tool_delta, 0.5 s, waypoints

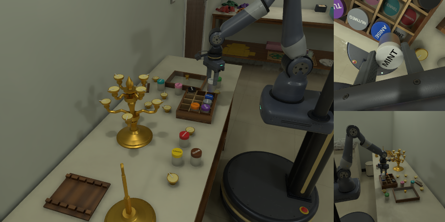R 227 579 1108, 1 100 -1, -47 1 88, 41. Base. Camera 729, 0 57 82, 100 0 0

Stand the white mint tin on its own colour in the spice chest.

R483521503500500500491 B500500500
